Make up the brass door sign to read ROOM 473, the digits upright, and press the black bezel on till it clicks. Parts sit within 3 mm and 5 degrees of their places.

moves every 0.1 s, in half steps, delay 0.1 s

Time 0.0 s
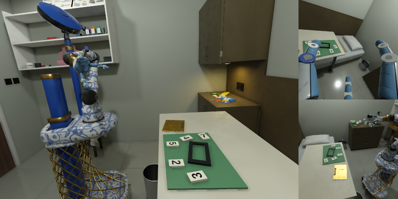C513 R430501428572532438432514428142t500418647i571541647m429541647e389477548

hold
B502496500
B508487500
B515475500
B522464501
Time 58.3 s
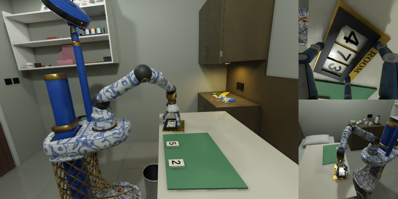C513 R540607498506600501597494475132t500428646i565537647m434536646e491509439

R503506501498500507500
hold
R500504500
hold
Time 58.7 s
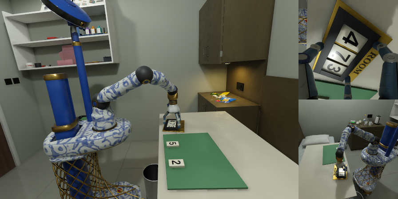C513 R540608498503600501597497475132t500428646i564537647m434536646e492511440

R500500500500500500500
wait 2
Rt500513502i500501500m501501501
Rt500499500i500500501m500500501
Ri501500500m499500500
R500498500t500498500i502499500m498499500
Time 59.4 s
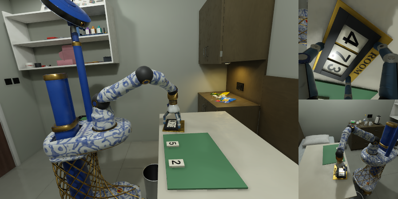C513 R540608498503600501597497475134t500427645i565539647m434538646e492511439

R500492500t500498500i503499500
R500484500t500498500i504500500m497500500
R500480500t500492501i506502500m494503500
R500482500t500493501i504502500m496503500
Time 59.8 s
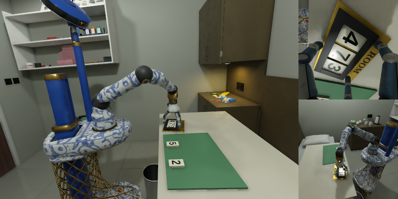C513 R540606498503600501597497475141t500423645i569539647m431538646e491509439

R500488500t500496501i501501500m499502501
hold
Rt500501500m502500501
hold
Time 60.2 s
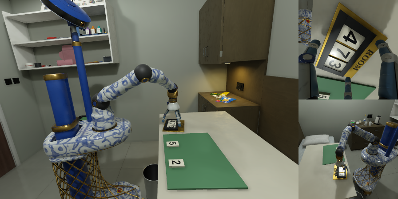C513 R540604498503600501597497475142t500417647i571540647m428541647e491509439

Rt500503500i498499500m503499500
R498496501499500503500t500508500i493496500m508496500
R498494501t500512500i490495500m510494500
R498496501t500511500i491495500m509495500
R497498499498502501500t500508500i491495500m509495500e501504497
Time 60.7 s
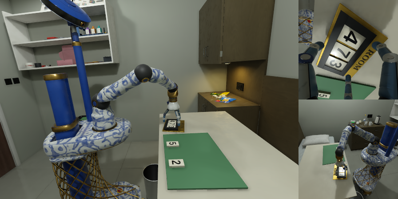C513 R540603498502600500597498475124t500430647i561535647m439535647e491509440

Rt500506500i491495500m509495500
R497500499500500500500t500505500i491495500m509495500
R496500500t500506500i491495500m509495500
Rt500507500i497498500m503498500
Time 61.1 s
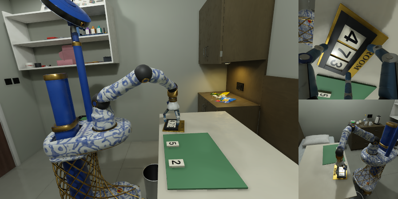C513 R539603497502600500597498475102t500438647i550529647m450529647e491509439

Rt500508500i497498500m503498500
Rt500500501i495497499m505497499
Rt500513499i476486496m524486496
R498500501t500501500i499500500m501500500
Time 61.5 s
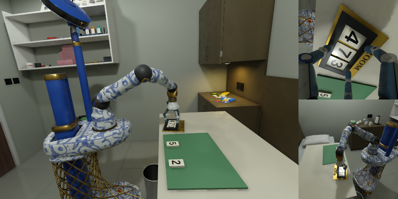C513 R539603498502600500597498475091t500443647i545526647m455526647e491509439

Rt500501499
Ri511507501
R500502500m495503500
R500508500
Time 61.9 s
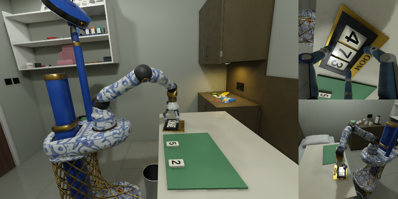C513 R539603498502600500597498475090t500446646i545527647m455527647e491509439

R500510500i501500500
R500510500
R500510500
R500510500
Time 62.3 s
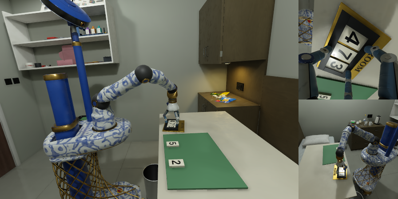C513 R539605498502600500597498475091t500446646i546527647m454527647e491510439

R500514500
R500518500i501500500
R500520500
R499522498t500500501m499500500
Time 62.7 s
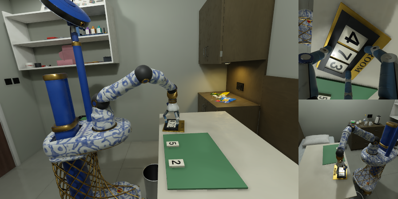C513 R539605498502600500597498475091t500446646i546527646m454527646e492510440

hold
R500522500i502500501
hold
hold
R498500501t500495501i507503501m495502501
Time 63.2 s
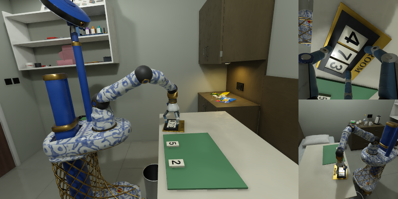C513 R539605498502600500597499475091t500446646i546527646m454527646e492510440

R497476499t500488501i513507501m488506501
R489442498500500489500t500482500i520510500m485508500e468458484
R478412493505500479500t500483499i515509499m486509499
R464408488511500466500t500486499i512507499m487508499
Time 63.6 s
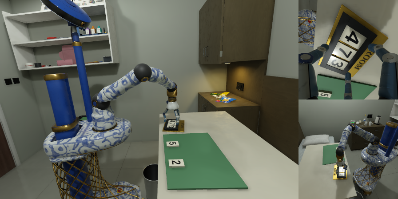C513 R538597497507600501597494475122t500431647i562535647m441534647e485502436

R454416485514500457500t500489500i507505500m490506500e386396463
R452430486511500462500t500494500e390414472
R462446489508500476500e413440485
R476464494506500487500e443466491
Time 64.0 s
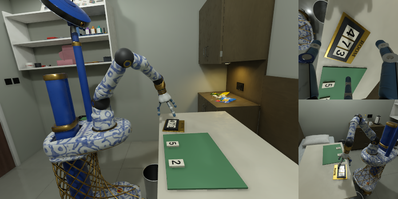C513 R529580495533594509592470473142t500418647i571541646m429541646e463484431

R486476497502500495500
R495488498
hold
R500500500
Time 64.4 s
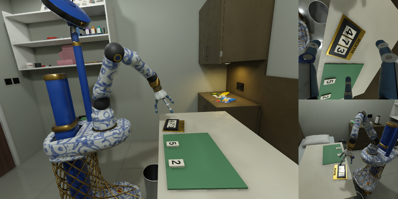C513 R527576494537592510590466473142t500418647i571541647m429541647e459481431

hold
hold
hold
hold
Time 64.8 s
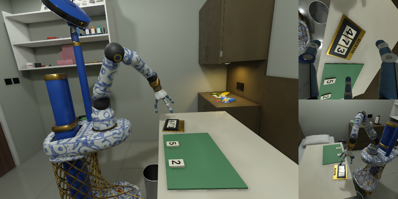C513 R527576494537592510590467473142t500418647i571541647m429541647e459481431

hold
hold
hold
hold
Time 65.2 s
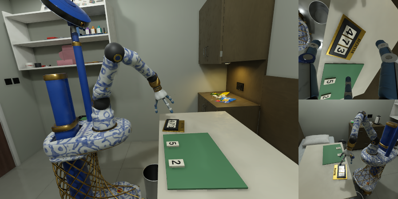C513 R527576494537592510590467473142t500418647i571541647m429541647e459481431

done
